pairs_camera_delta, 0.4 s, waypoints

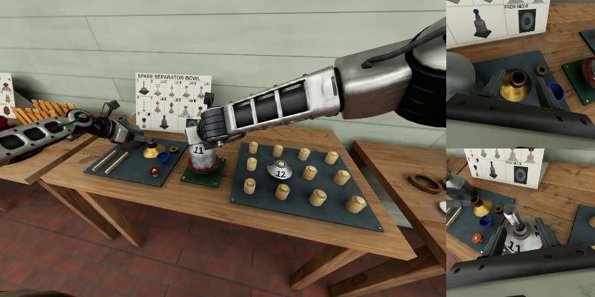R -72 -37 501, -29 5 95, 92 -24 30, 57. L -328 -50 619, 50 14 85, 76 41 -51, 60. Camera 443, 0 -78 -63

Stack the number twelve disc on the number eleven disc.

R: position x=+26 y=+17 z=-38 | L: position x=+0 y=+0 z=+0
